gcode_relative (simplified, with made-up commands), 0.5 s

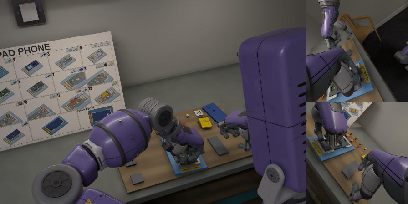R 422 -106 45, -1 0 -100, 96 28 -1, 23, tips 17 20 107, 17 73 108, 6 43 74, -10 40 66. L 429 47 28, 0 5 -100, 5 100 5, 0, tips 17 -37 106, 19 -55 108, 7 -44 71, -10 -40 63. Base. Camera -103 397 761, 71 -32 -63, -41 -91 0

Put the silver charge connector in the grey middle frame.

T1 G91 G1 X0.0 Y0.0 Z0.0 A0.0 B0.0 C0.0 S22.6
T2 G91 G1 X0.1 Y0.2 Z-1.4 A0.0 B0.0 C0.5 S0.2
